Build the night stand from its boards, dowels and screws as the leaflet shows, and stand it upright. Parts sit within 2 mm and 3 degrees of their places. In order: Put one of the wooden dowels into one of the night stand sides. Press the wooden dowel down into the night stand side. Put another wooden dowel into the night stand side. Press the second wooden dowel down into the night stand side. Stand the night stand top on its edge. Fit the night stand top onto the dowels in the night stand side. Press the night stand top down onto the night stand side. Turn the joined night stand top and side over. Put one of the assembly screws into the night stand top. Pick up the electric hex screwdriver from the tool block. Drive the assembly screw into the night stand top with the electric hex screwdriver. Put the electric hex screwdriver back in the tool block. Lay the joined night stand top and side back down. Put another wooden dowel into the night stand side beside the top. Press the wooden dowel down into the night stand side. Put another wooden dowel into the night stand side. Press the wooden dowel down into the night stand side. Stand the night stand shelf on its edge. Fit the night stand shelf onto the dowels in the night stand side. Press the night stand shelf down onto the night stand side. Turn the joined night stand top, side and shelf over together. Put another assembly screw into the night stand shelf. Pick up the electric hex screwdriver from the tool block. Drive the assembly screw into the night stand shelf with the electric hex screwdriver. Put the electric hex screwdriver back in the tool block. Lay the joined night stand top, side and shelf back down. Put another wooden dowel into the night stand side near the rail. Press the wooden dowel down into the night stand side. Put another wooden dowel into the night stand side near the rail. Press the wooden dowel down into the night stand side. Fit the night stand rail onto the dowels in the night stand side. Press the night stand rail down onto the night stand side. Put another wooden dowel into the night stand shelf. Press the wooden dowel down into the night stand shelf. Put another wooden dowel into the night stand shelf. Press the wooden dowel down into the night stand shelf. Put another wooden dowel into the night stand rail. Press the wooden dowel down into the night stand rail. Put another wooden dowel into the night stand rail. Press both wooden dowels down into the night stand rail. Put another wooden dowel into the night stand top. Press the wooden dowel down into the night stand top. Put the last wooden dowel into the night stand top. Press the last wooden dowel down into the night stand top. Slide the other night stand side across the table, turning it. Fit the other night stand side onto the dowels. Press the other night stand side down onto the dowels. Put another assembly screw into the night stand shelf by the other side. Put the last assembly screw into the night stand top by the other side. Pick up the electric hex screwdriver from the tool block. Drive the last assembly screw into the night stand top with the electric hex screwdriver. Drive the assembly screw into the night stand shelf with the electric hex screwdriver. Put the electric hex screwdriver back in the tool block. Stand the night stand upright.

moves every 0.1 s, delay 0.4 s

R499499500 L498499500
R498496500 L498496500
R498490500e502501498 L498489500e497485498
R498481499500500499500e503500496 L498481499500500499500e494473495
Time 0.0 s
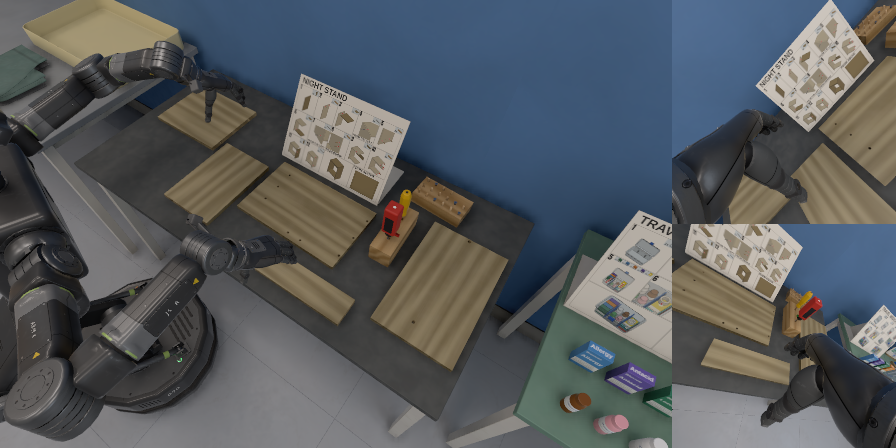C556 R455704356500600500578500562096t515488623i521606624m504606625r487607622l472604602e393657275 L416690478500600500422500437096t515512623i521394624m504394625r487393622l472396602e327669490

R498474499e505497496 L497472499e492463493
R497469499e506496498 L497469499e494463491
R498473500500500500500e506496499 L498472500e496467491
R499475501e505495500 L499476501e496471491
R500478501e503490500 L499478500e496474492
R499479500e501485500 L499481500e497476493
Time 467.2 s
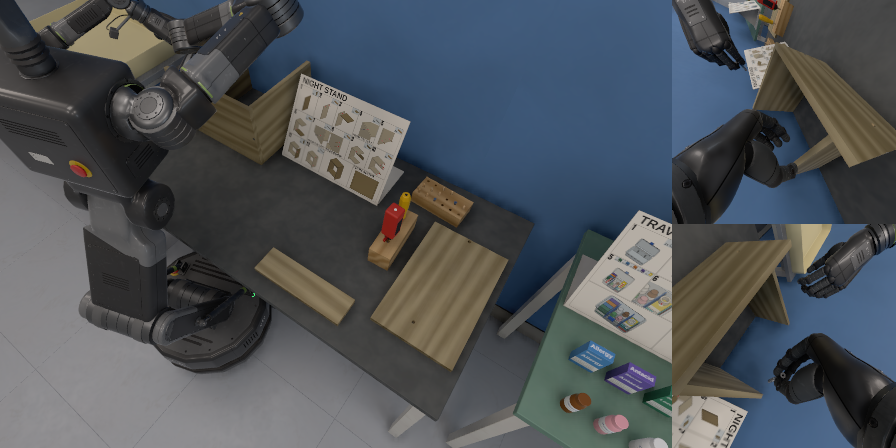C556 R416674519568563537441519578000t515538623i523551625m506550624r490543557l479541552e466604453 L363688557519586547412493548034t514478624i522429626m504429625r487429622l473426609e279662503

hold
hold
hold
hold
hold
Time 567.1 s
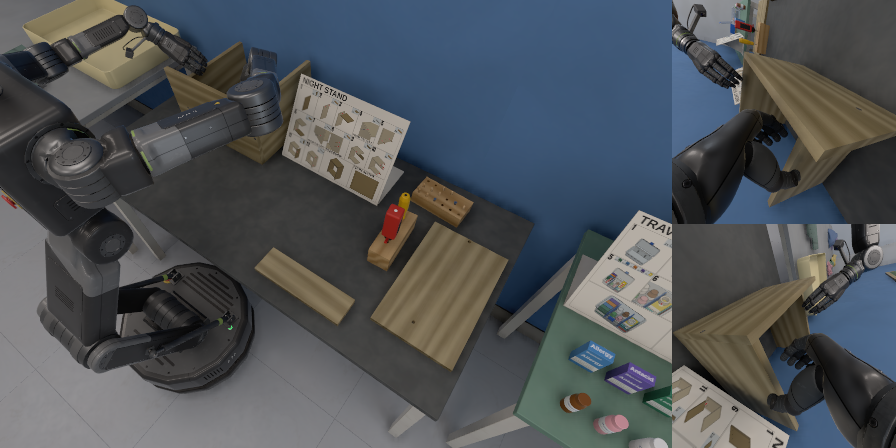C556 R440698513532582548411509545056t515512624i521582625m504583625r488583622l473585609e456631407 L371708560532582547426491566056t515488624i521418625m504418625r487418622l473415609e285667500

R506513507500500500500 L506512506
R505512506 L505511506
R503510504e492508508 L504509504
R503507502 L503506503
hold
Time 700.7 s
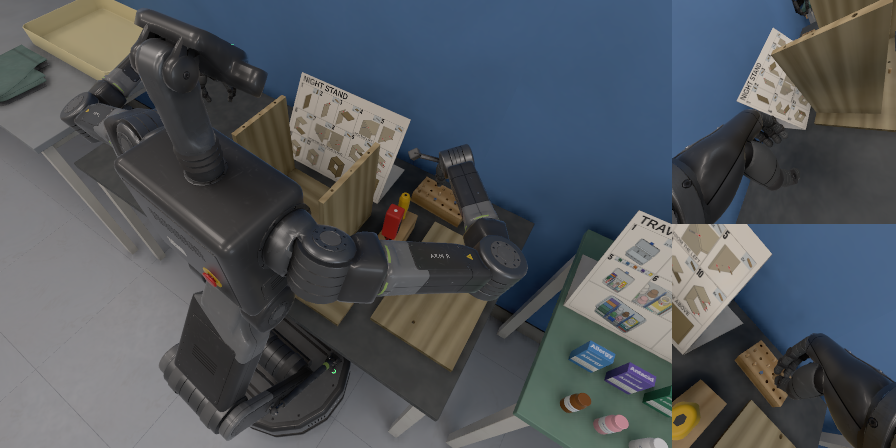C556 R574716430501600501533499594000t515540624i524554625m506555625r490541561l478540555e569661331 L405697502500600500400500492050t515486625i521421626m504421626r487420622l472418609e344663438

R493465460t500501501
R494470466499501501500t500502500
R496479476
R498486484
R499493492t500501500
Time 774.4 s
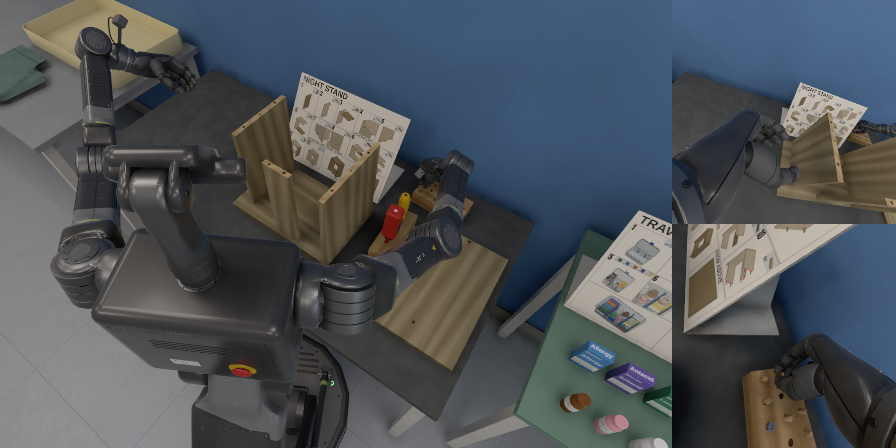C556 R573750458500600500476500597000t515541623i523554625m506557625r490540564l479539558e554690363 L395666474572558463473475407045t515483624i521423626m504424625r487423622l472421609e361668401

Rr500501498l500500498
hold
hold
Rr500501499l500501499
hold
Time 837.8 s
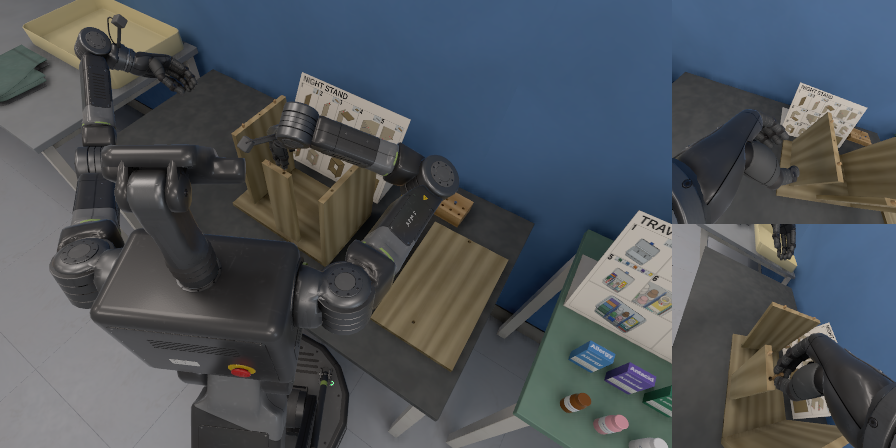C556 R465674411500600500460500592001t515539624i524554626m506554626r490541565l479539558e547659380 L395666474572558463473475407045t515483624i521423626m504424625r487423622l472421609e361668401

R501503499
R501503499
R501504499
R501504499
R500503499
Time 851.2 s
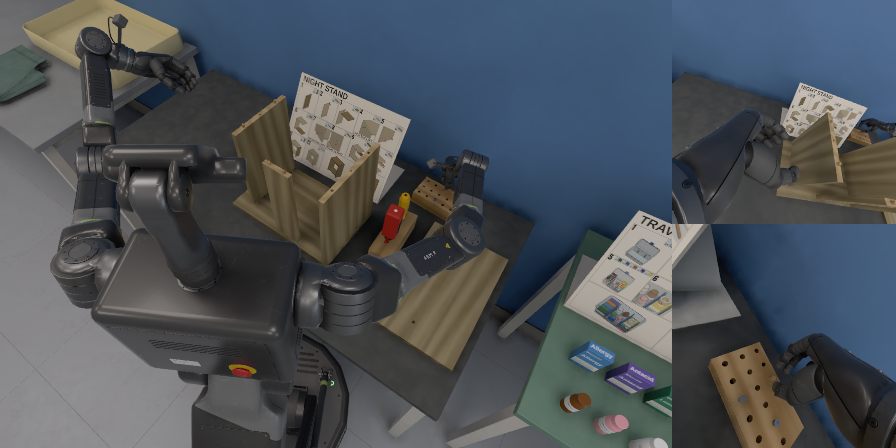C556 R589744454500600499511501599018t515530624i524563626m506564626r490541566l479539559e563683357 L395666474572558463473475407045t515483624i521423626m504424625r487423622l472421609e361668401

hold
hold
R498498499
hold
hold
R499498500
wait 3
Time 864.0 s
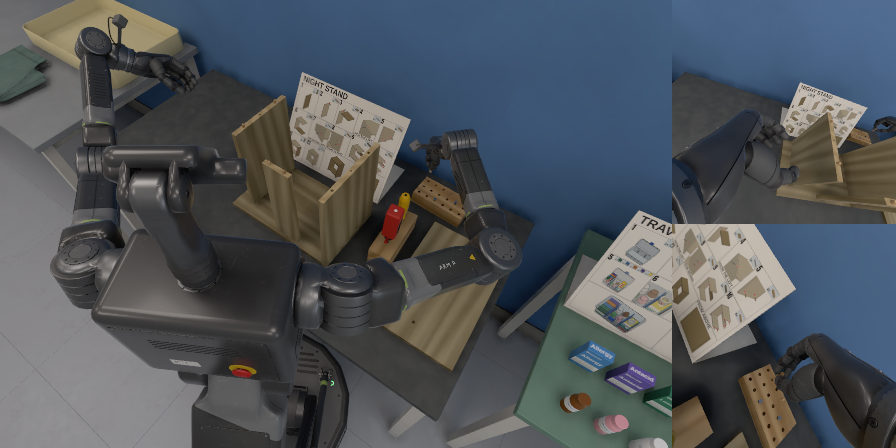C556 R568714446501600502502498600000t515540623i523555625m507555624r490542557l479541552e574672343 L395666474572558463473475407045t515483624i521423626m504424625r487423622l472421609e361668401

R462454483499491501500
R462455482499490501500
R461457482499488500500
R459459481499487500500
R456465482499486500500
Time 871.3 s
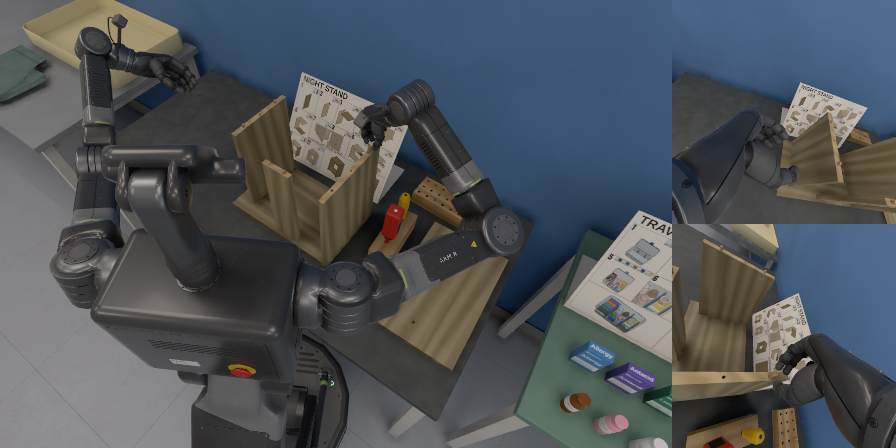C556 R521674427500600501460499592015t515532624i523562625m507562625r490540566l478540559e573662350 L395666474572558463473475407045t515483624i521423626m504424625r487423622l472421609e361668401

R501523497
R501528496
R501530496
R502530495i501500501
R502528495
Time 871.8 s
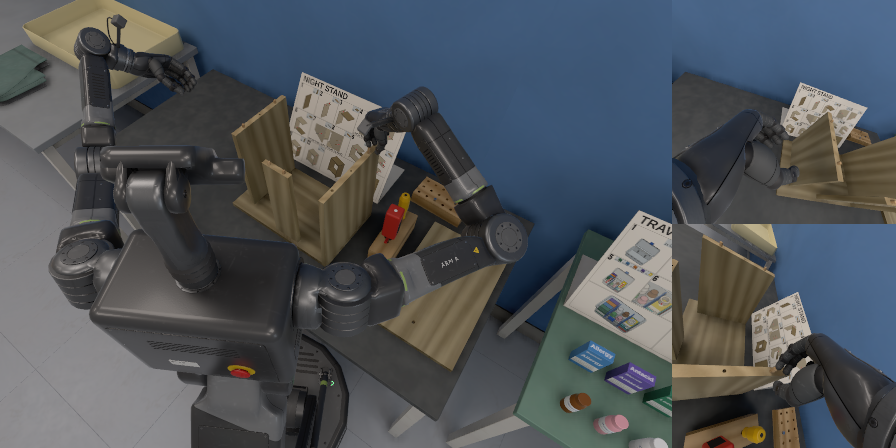C556 R522677427499600503460497592016t515532624i523562625m507562625r490540566l478540559e574663347 L394666474572558463473475407045t515483624i521423626m504424625r487423622l472421609e361668401

Ri501501502
Ri501502502
hold
Ri501502503
Ri501503503
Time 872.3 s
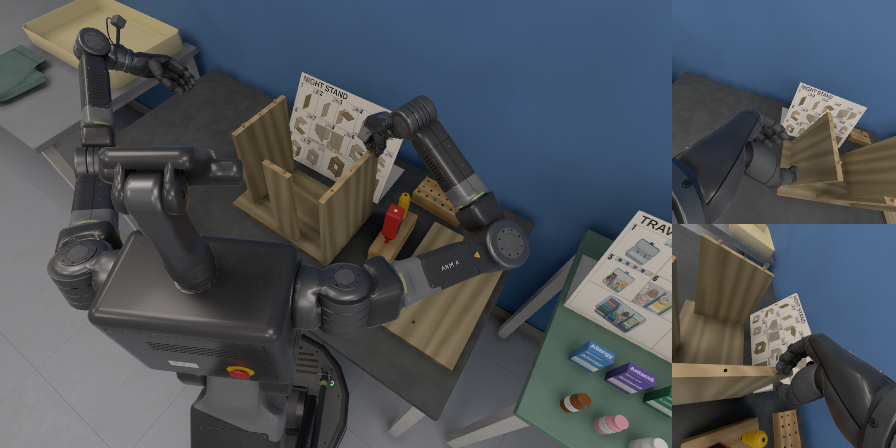C556 R522679427498600506461493592015t515532624i523561624m507562625r490540566l478540559e575665344 L394666474573558463473475407045t515483624i521423626m504424625r487423622l472421609e361668401

hold
Ri502504503
hold
Ri502504502
R501524496t500499501i502506502m500501500
R501519496
R500512497
R500504499i501506502
R501494500i501505501
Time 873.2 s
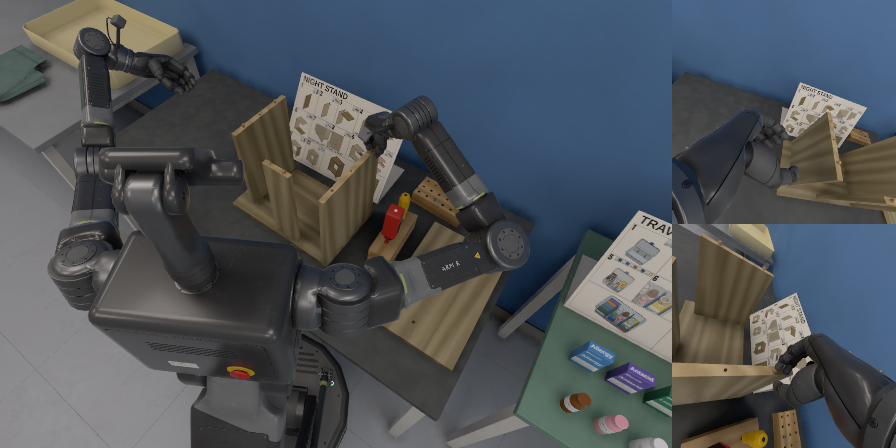C556 R522679427498600506461493592015t515532624i524561626m507562625r490540566l478540559e575665344 L394666474572558463473475407045t515483624i521423626m504424625r487423622l472421609e361668401

R504485501497501498500
R514484504499505498500
R529497509501511498500i499498499
R543514513502515499500i499496499e507500484
R547528513501516499500i499497499e508503481
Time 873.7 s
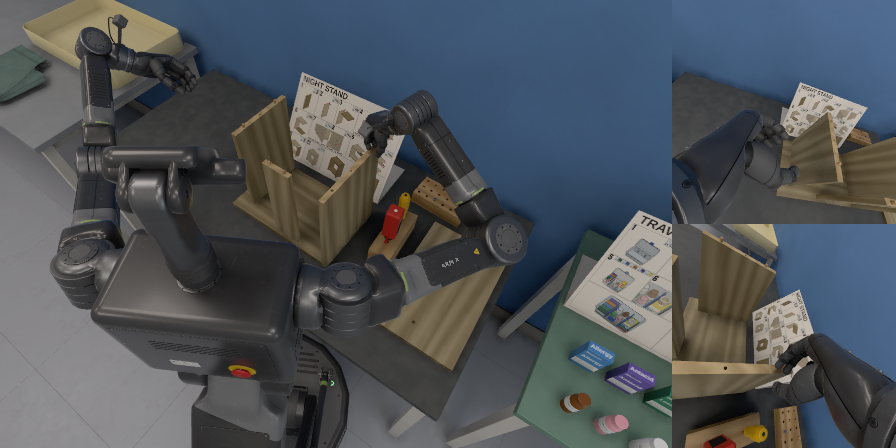C556 R523678427499600501460498592019t514531625i525566627m507563625r490540566l478540559e574664346 L395666474572558463473475407045t515483624i521423626m504424625r487423622l472421609e361668401

R546536512501515499500
R542540511501513499500
R539542511501512500500
R538543510501511500500
R538543510501510500500
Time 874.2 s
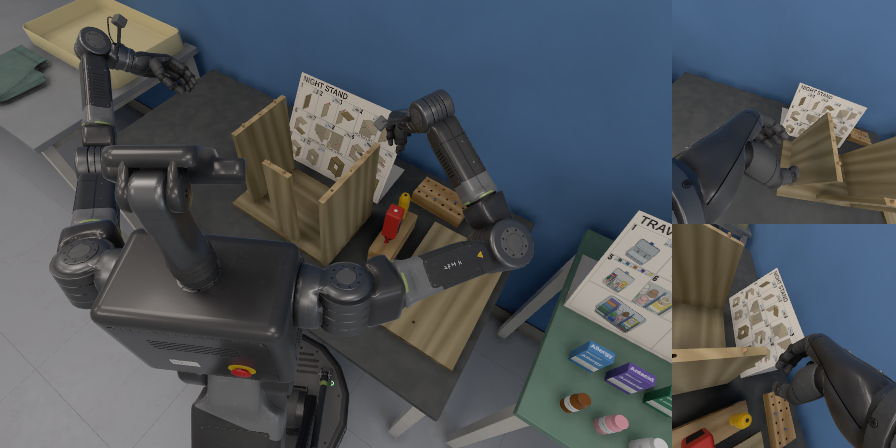C556 R539682432501600502479498598018t514531625i524564626m507563625r490540566l478540559e576663343 L395666474572558463473475407045t515483624i521423626m504424625r487423622l472421609e361668401

R538543510501508500500
R537542510500508500500
R537543511500507500500
R537543512500507500500
R537543512500507500500
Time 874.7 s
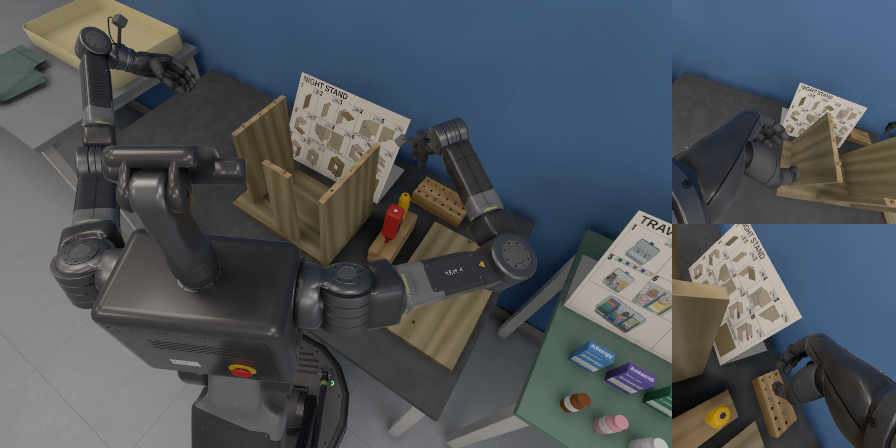C556 R558703437502600503497498600018t514531625i524564626m507563625r490540566l478540559e578668337 L395666474572558463473475407045t515483624i521423626m504424625r487423622l472421609e361668401

R537542512500507500500
R537541513500506500500
R536540513500506500500
R533536514500506500500
R527529512500505500500
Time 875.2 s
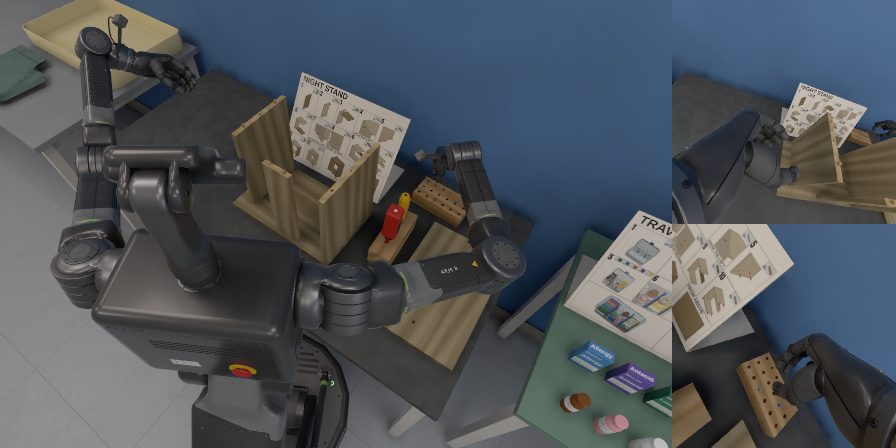C556 R577724443501600501509498600018t514531625i524564626m507563625r490540566l478540559e575674339 L395666474572558463473475407045t515483624i521423626m504424625r487423622l472421609e361668401

R519520509500503500500
R510510505500502500500
R503503502
R500499500
hold
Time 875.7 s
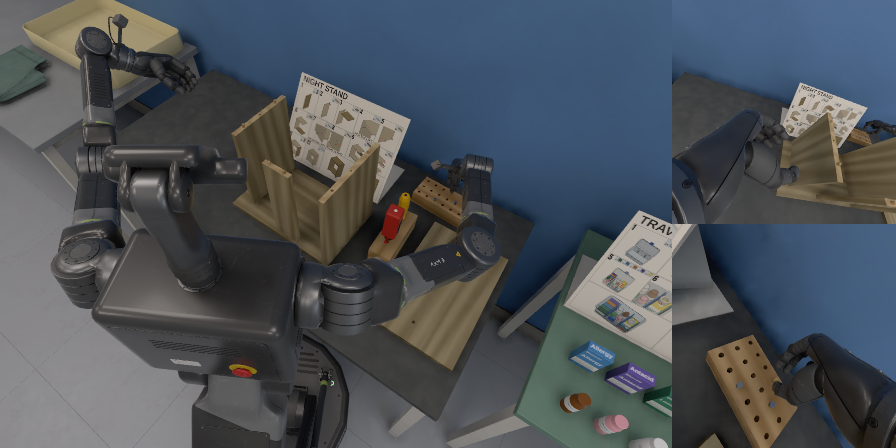C556 R593742449500600500518500598018t514531625i524564626m507563625r490540566l478540559e568681350 L395666474572558463473475407045t515483624i521423626m504424625r487423622l472421609e361668401

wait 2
R499506499t501501500i500498500m500498500
R500513499
R499516499
R499512499
R499507499
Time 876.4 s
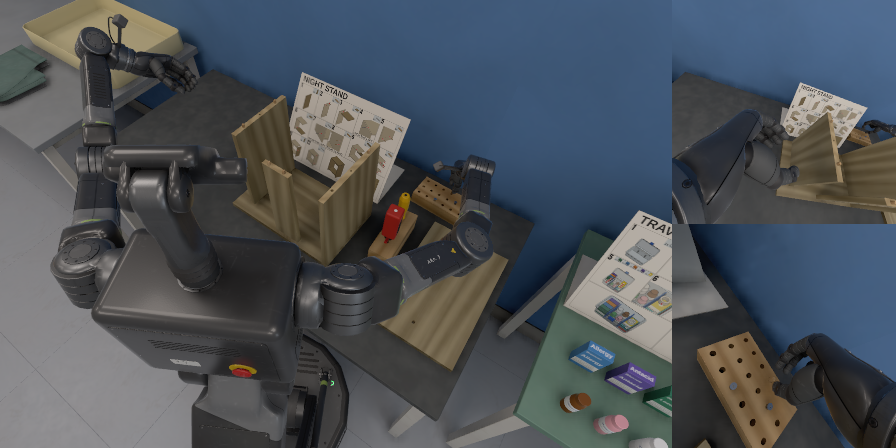C556 R595744450500600500520500598018t514531625i524564626m507563625r490540566l478540559e566682353 L395666474572558463473475407045t515483624i521423626m504424625r487423622l472421609e361668401

hold
hold
hold
Rt499504500i500496500m500497500
Rt499506500i500494500m500495500
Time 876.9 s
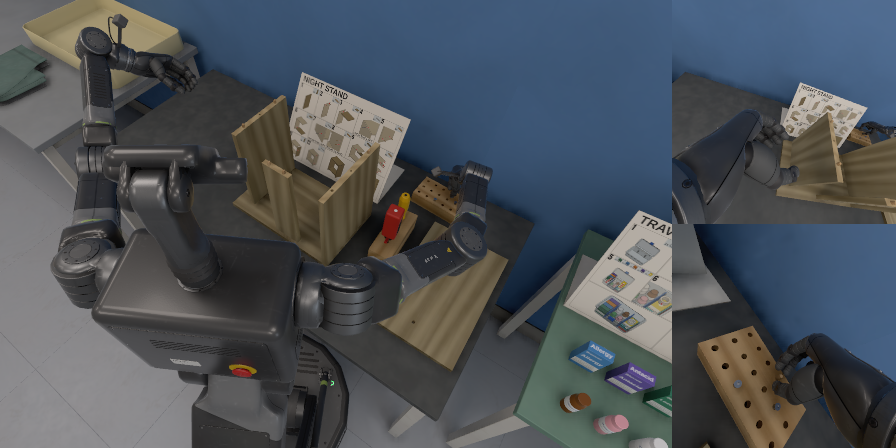C556 R595750450500600500520500598015t515532625i524562626m507561625r490540566l478540559e564685355 L395666474572558463473475407045t515483624i521423626m504424625r487423622l472421609e361668401

Rm500495500
Rt500506498i500496499m500497499r500500499
Rt500502500i500499500m500498500r500499500
Rt500501500r500499500
Rr500500501
Rr500501500
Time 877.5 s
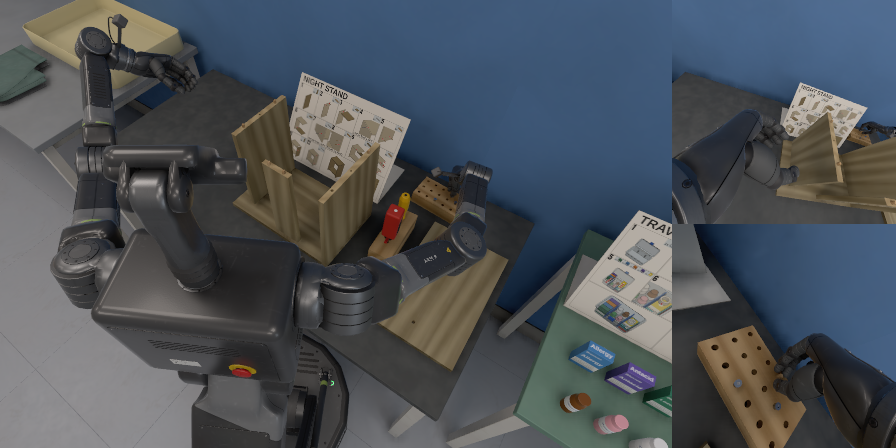C556 R595750450500600500520500598006t515536625i524557626m507557626r490540566l478540559e563685355 L395666474572558463473475407045t515483624i521423626m504424625r487423622l472421609e361668401

hold
hold
Rt501496499i500503499m500504499
Rt501495499
Ri500503500m500503500
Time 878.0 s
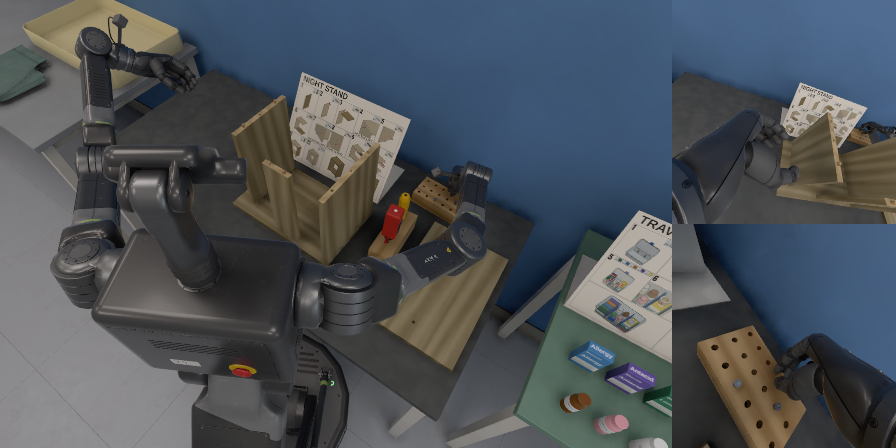C556 R595750450500600500520500598002t515538625i524556626m507555626r490540566l478540559e563685355 L395666474572558463473475407045t515483624i521423626m504424625r487423622l472421609e361668401

Rt500498500
hold
Rt499501501
hold
Rt500501500
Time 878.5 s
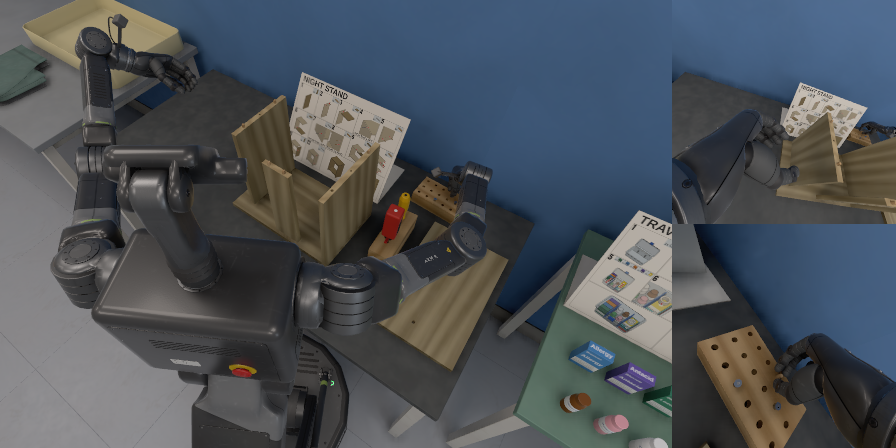C556 R595750450500600500520500598010t516534624i524559625m507559625r490540566l478540559e563685355 L395666474572558463473475407045t515483624i521423626m504424625r487423622l472421609e361668401

hold
Rt500504500i500496500m500497500
Rt500503499i500498499m500499499
Rt501507498i499496499m499497499r500500497l501500498
Rt501507498i499496499m499497499
Rr500500497l501500497
Rt500503499i500498499r500500497
Rt500503499r500500497l500500498
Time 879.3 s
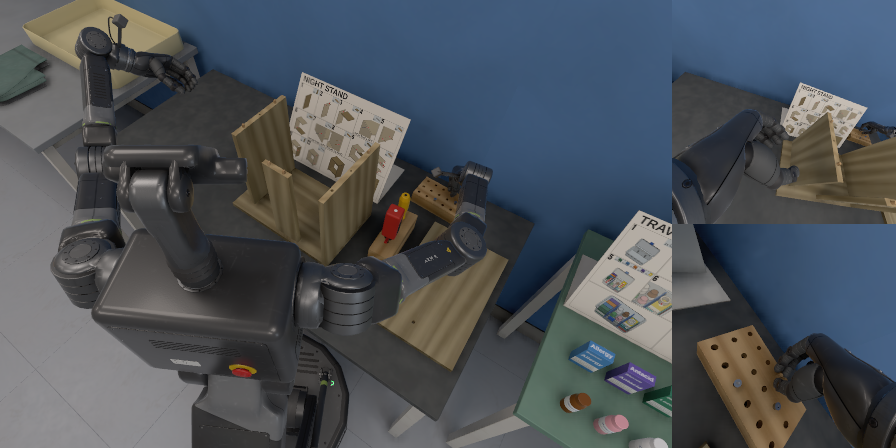C556 R595750450500600500520500598005t515537624i524557625m507557625r490540566l478540559e563685355 L395666474572558463473475407045t515483624i521423626m504424625r487423622l472421609e361668401

Rt500504499r500500497l500500498
Rl500500498
Rr500501498l500501498
Rt500502499
hold
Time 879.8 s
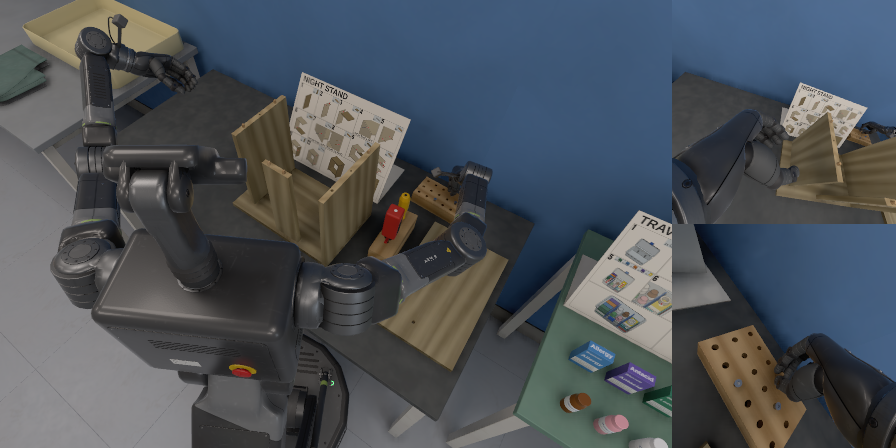C556 R595750449500600500520500598000t515540623i524555625m506555624r490540561l479540556e563685355 L395666474572558463473475407045t515483624i521423626m504424625r487423622l472421609e361668401

R499495499
R499490499r499501501l500500501e504493499
R500482499
R500473499
R495466497500498500500
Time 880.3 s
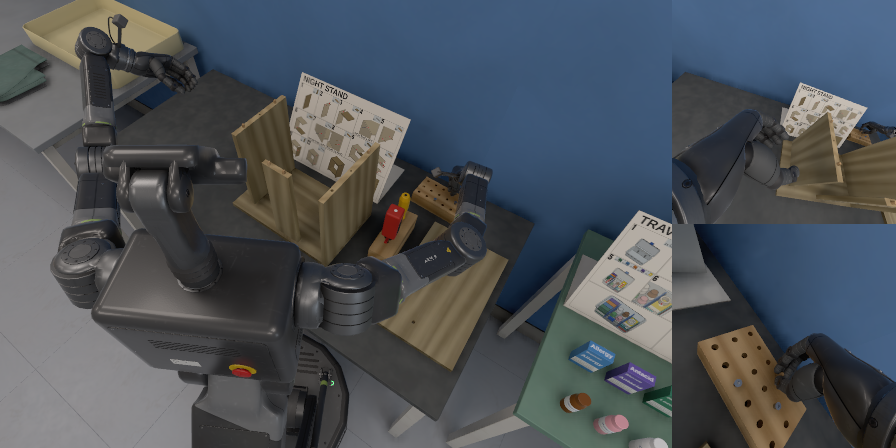C556 R595750449500600500520500598000t515540623i524555625m506555624r490541559l479541553e563685355 L395666474572558463473475407045t515483624i521423626m504424625r487423622l472421609e361668401

R488460493500496500500
R478459487500492500500
R466460481500488500500t500503500
R456462476500485500500r500500499
R452463474500484501500t501504499i499498500m500499500l500500499
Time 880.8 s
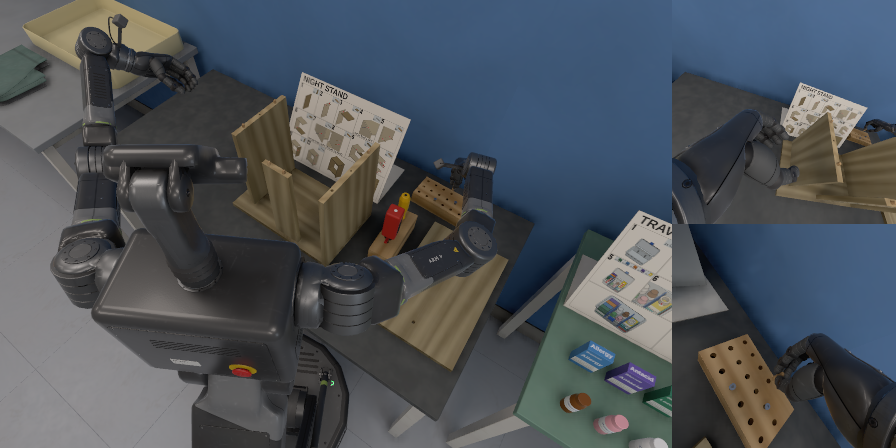C556 R594739449500600500518500598000t515540623i524555625m506555624r490542560l478541554e567681352 L395666474572558463473475407045t515483624i521423626m504424625r487423622l472421609e361668401

R452463475499483501500r500500498
R453464476499483501500t501504498i499497499m500498499l501500498
R453464476499483501500i500497499r500501499
R453463475500483501500r500501499e507484486
R453462474500483501500
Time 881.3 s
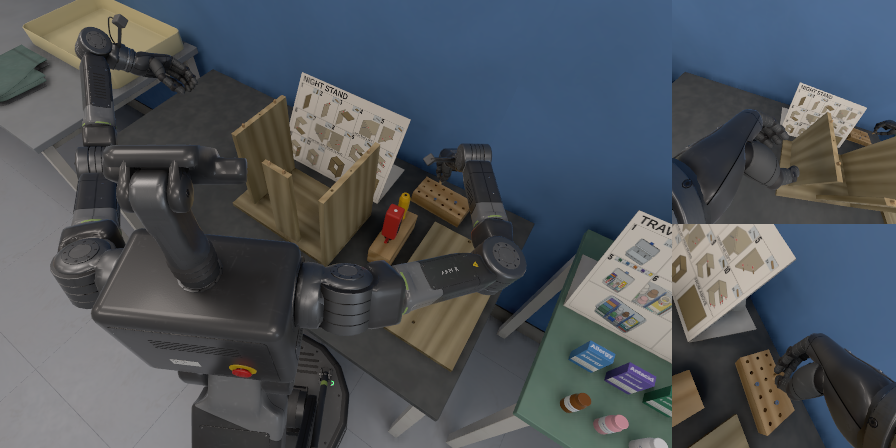C556 R577721440501600501497499600000t515541623i523555625m506555625r490542559l478541554e576674339 L395666474572558463473475407045t515483624i521423626m504424625r487423622l472421609e361668401

R454462474500483501500
R454463474499483501500
R454463474500482500500
R455463473500482500500
R454463472500481501500
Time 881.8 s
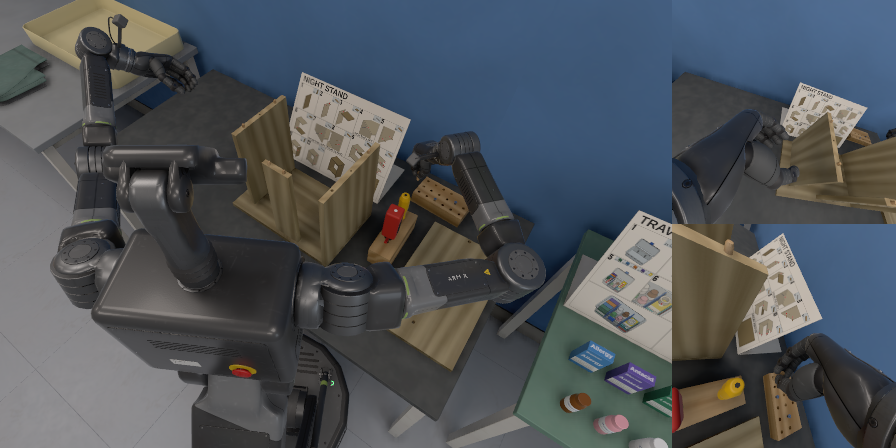C556 R554704428500600501470499595000t516542623i524554625m506554624r490542557l479541552e579667331 L395666474572558463473475407045t515483624i521423626m504424625r487423622l472421609e361668401

R454464471499481501500
R453466470499481501500
R452468470500480500500
R450471471500479500500
R449475472500479500500
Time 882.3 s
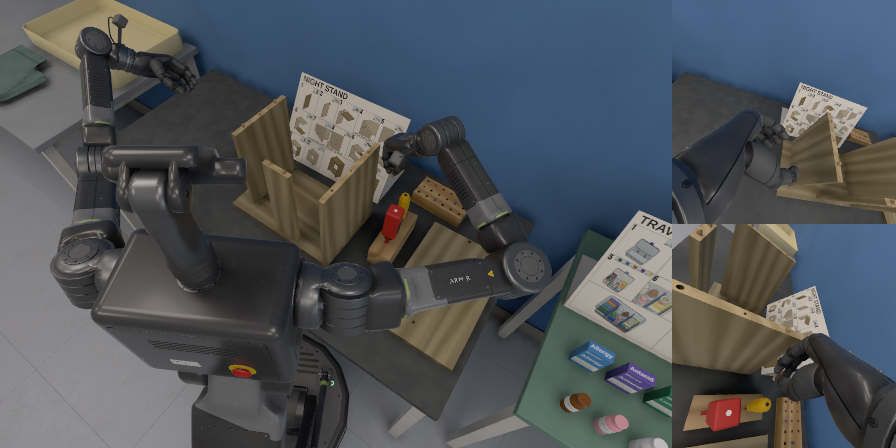C556 R533687416500600501444499583000t516542623i524554625m506554624r490542557l479541552e580663330 L395666474572558463473475407045t515483624i521423626m504424625r487423622l472421609e361668401

R448480474499479501500e489498531
R453488478499482501500
R461496483499486501500t500502500
R473503488500490500500r500500501l500500501
R487506494t500501500i499499500m501500500
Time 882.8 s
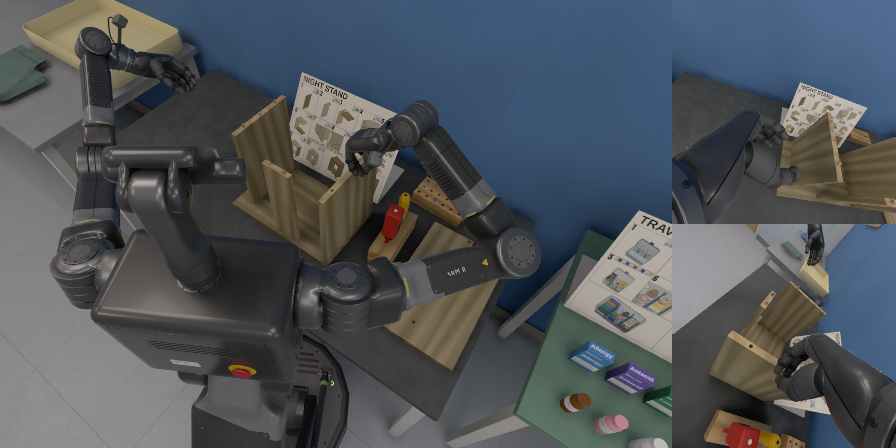C556 R510674403501600501420500560000t516542623i524554625m506554624r490542557l479541552e578662339 L395666474572558463473475407045t515483624i521423626m504424625r487423622l472421609e361668401

R496505498r500499501
R500503499r500499501l500500501
Rm500499500
Ri500498499
hold
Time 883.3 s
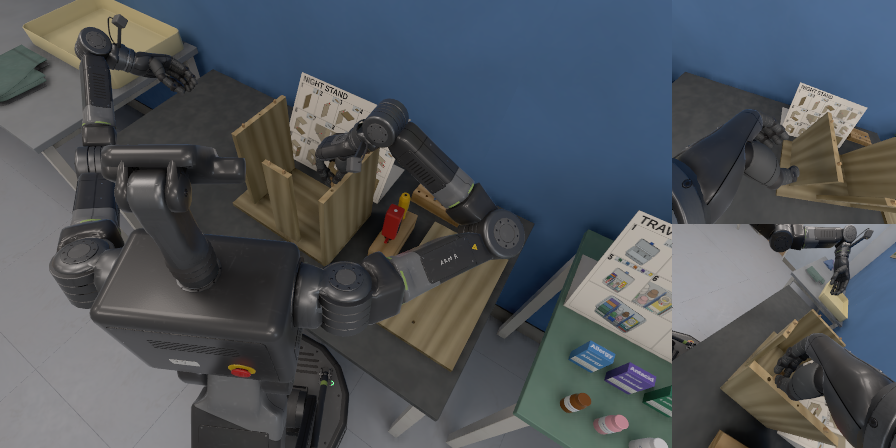C556 R495674397500600500410500544000t515541623i524555625m506555624r490542558l478541553e573662349 L395666474572558463473475407045t515483624i521423626m504424625r487423622l472421609e361668401

hold
hold
hold
hold
hold
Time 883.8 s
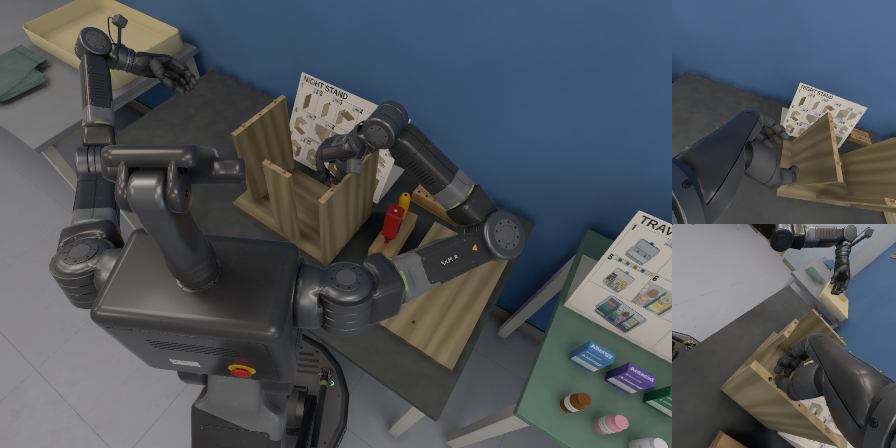C556 R495674397500600500410500544000t515541623i524555625m506555625r490541559l478541554e573663349 L395666474572558463473475407045t515483624i521423626m504424625r487423622l472421609e361668401

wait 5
R501501499500500501500
R501502498500500503500
R501503497501500504500
R501504497502500505500
R501504498
R501504498500500502500
R500503499
R500504499
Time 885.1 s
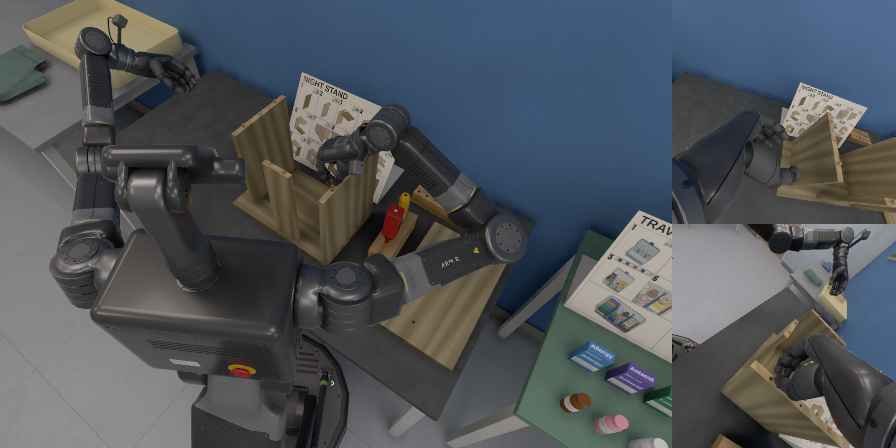C556 R496675397497600501411497545000t515541623i524555625m506555625r490541559l478541554e574664347 L395666474572558463473475407045t515483624i521423626m504424625r487423622l472421609e361668401

R500504499
R500504499
hold
Rt500503499
Rt500504499i499498500m500499500
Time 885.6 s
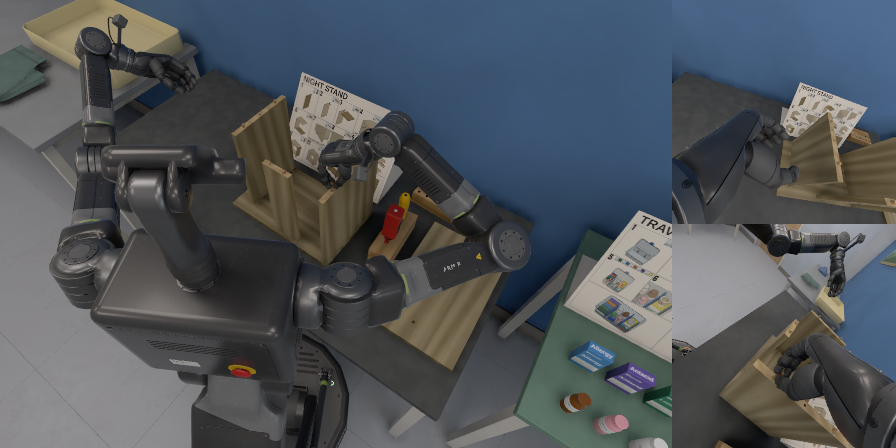C556 R496678397494600502411494544000t515541623i524555625m506555625r490541559l478541554e575665344 L395666474572558463473475407045t515483624i521423626m504424625r487423622l472421609e361668401

Ri499498499r500501499l501500499
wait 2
Rt500502500i500498500
Rt500501500i500499500r500500501l500500501
Rt500497500i500502500m500503500r500500502l501499503
Rt500492500i500506500m500507500r500497504l500499503
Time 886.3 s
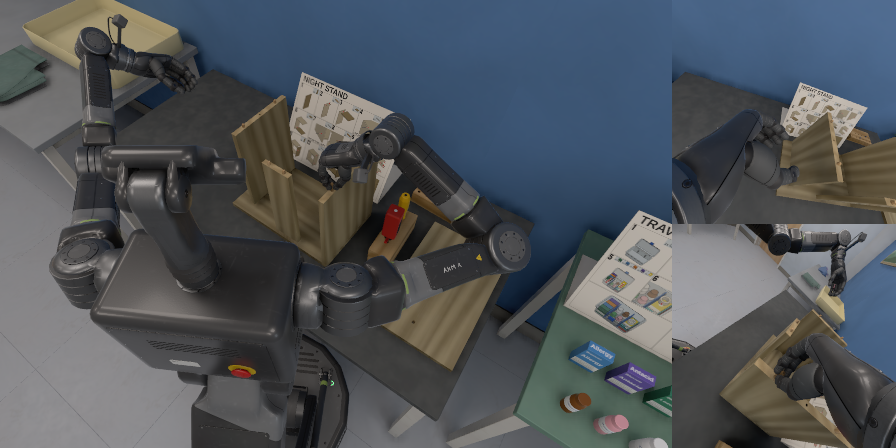C556 R496679396494600502411494544000t515541624i524555625m506554625r490542558l479541553e576665343 L395666474572558463473475407045t515483624i521423626m504424625r487423622l472421609e361668401

Rt500491501i500507501m500508501r500499504
Ri500506501m500506501r500500502l500500502
Rt500497500i500503500r500500502
Rm500501500r500500502l500500502
Rr500500502
Rr500500502l500500502
hold
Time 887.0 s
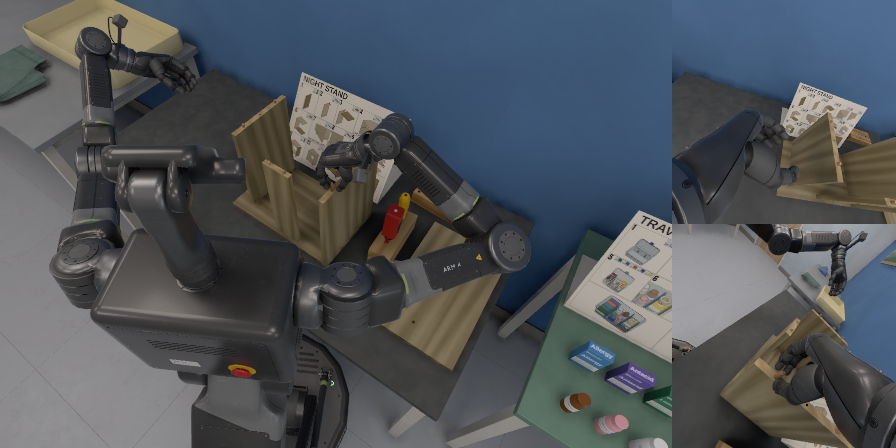C556 R496679397494600502411494544015t515532625i524562626m506562625r490541563l479540557e576665343 L395666474572558463473475407045t515483624i521423626m504424625r487423622l472421609e361668401

hold
R500494499500500498500l501499501
R500489499500500497500
R503485501499500496500
R507487502499500496500
R509494502499500497500
R509503501
R506510500500500499500
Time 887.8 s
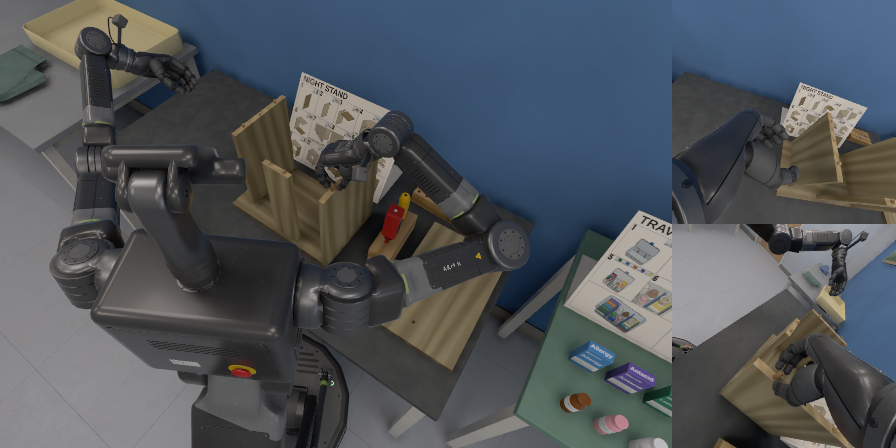C556 R496677397496600502411495544016t515532624i524563625m506563625r490540566l479539560e575665345 L395666474572558463473475407045t515483624i521423626m504424625r487423622l472421609e361668401

R503514498
R501519498i499498500
R502523498
R503524497
R504524497
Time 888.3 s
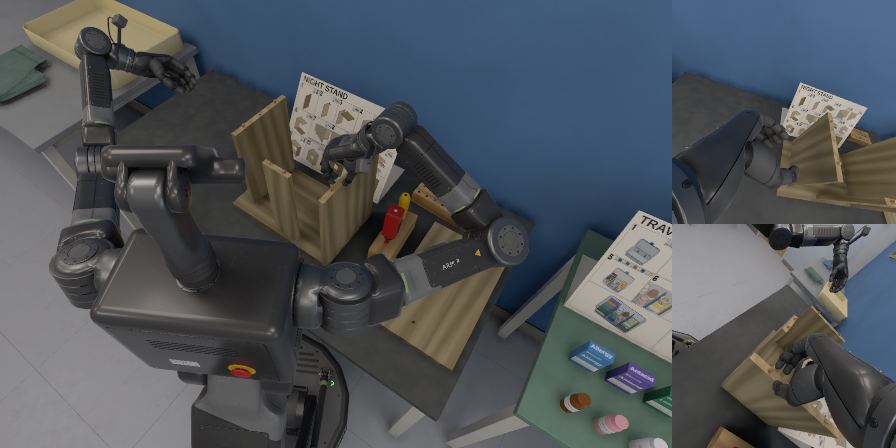C556 R499675398499600500410499544017t515532624i524564626m506563625r490540566l479539560e575664345 L395666474572558463473475407045t515483624i521423626m504424625r487423622l472421609e361668401

R504523497
R505521497i501502502
hold
Ri502504503
hold
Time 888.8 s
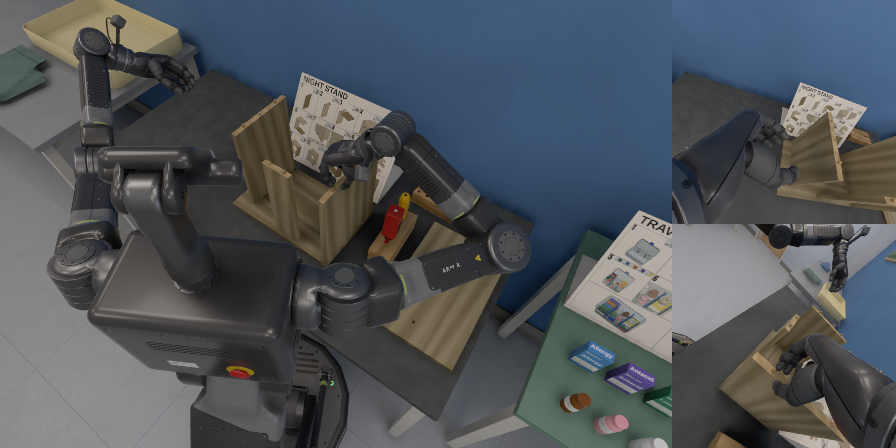C556 R498679398497600502411496545015t515532624i523560624m506563625r490540566l479539560e576665343 L394666474573558463473475407045t515483624i521423626m504424625r487423622l472421609e361668401

R505517497i502505503
R504513497i501505504
R502507498
R500500499i501505503
R500496499i501505502
R502495499i501505501
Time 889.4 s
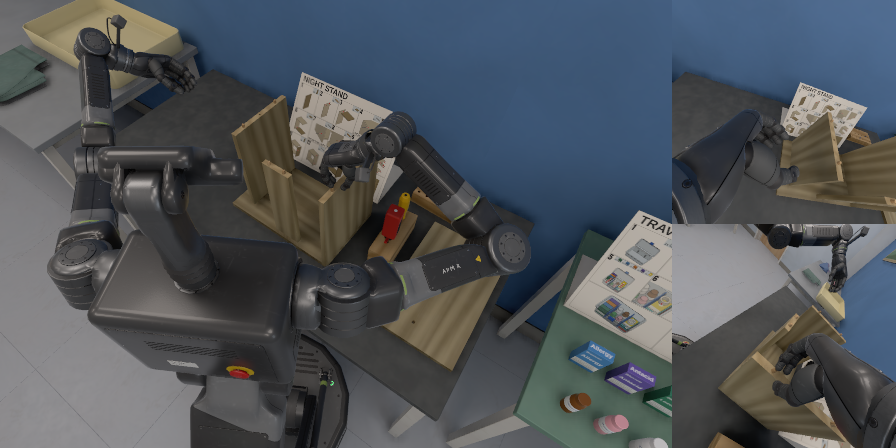C556 R498679398497600502411496545015t515532624i524561624m506563625r490540566l479539560e576665343 L394666474572558463473475407045t515483624i521423626m504424625r487423622l472421609e361668401

R503498498
R502503498i499498498
R501509497i499497498
R500515497i499497498
R501518497
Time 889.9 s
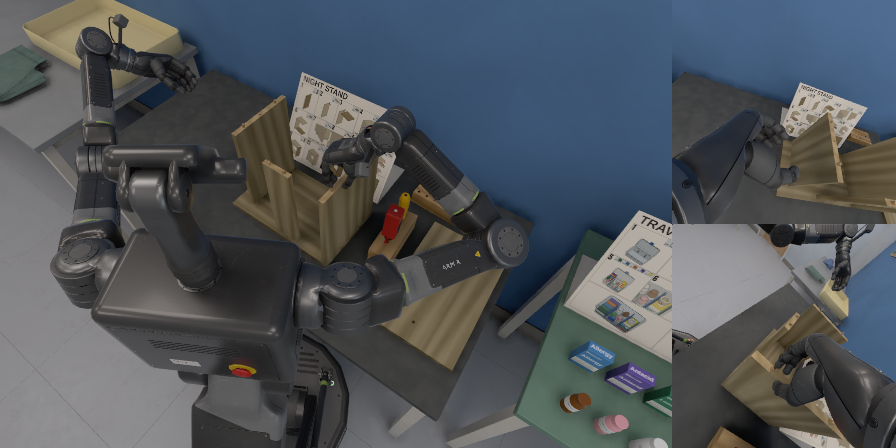C556 R499678398499600500410499545018t515532624i525566628m506563625r490540566l479539560e575665345 L395666475572558463473475407045t515483624i521423626m504424625r487423622l472421609e361668401

R502521497i500498500
R504522496
Ri501501502
Ri501503503
Ri502503503
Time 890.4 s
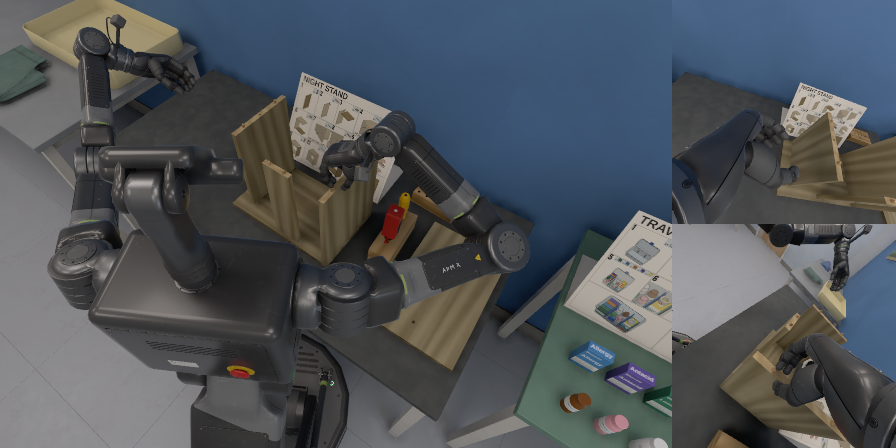C556 R498679398498600502411497545015t515532624i523561624m506563625r490540566l479539560e576665343 L394666474573558463473475407045t515483624i521423626m504424625r487423622l472421609e361668401

R505520496i502504504
Ri502504504
R504516496i502505504
R503511497
R501504498i502506503
R500497499
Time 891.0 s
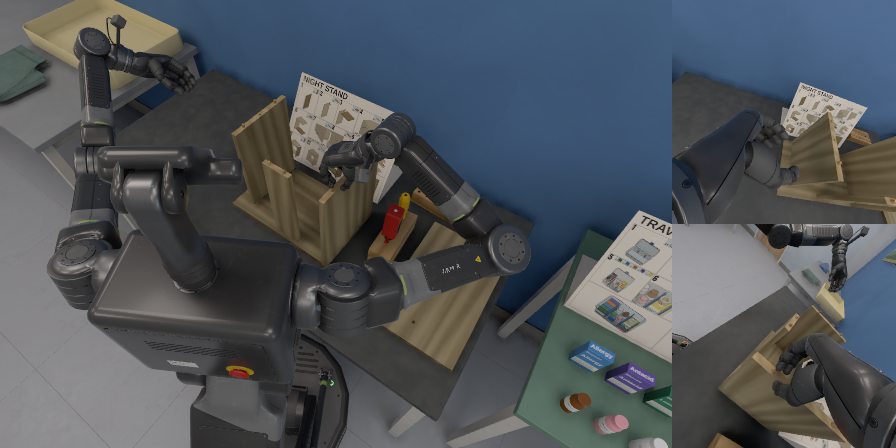C556 R498680398496600503411496545015t515532624i523560623m506563625r490540566l479539560e576666342 L394666474572558463473475407045t515483624i521423626m504424625r487423622l472421609e361668401

R501495498i501506501e499494505
R503494498i501505501
R503499498i499499499
R501506498i499496498
R500514497
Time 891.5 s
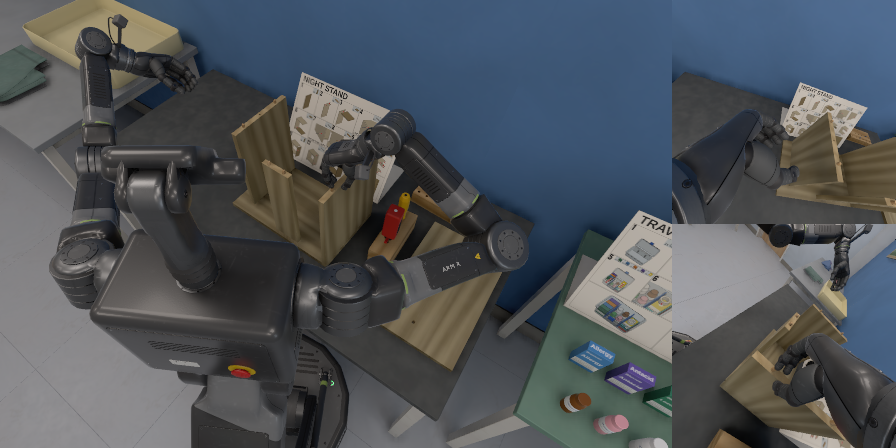C556 R499679398499600501411498545016t515532624i524562627m506563625r490540566l479539560e575665345 L395666474572558463473475407045t515483624i521423626m504424625r487423622l472421609e361668401

R500518497
R501522496
R503524496
R504524496
Ri501505504
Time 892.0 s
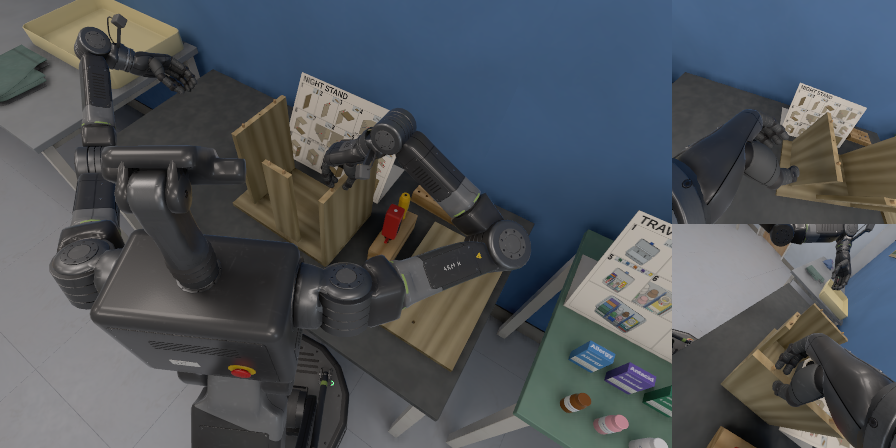C556 R499679398499600501411499545016t515532624i524563625m506563625r490540566l479539560e576664344 L395666474572558463473475407045t515483624i521423626m504424625r487423622l472421609e361668401

R506522496i501507505
Ri501508505
Ri502510505
Ri502511505
Ri502511505
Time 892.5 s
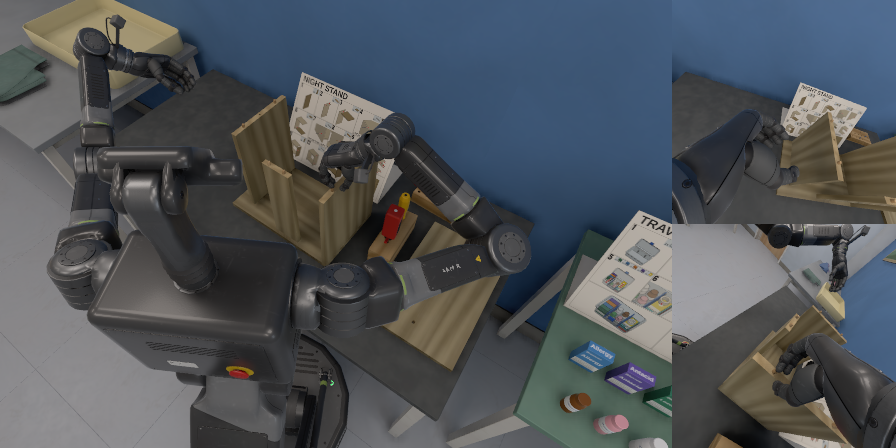C556 R498680398497600503411496545013t515532624i523557622m506563625r490540566l479539560e576665342 L394666474573558463473475407045t515483624i521423626m504424625r487423622l472421609e361668401

Ri502512505
Ri503513504
Ri503513504
R503520497i503514504
R502513498i503514504
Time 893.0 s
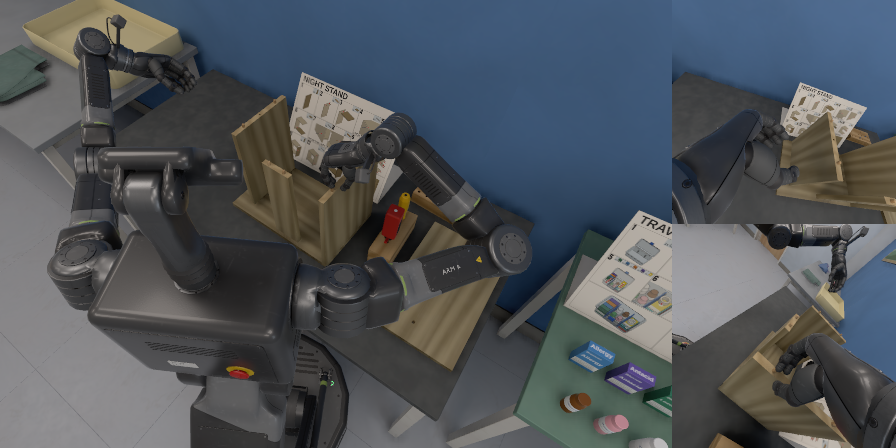C556 R498679397496600503411495545014t515532624i523558624m506563625r490540566l479539560e576665342 L394666474572558463473475407045t515483624i521423626m504424625r487423622l472421609e361668401

R501504499i503514504
R500495500i503514503
R500485500i503514502
R500474500i500503500
R501472498i498492498
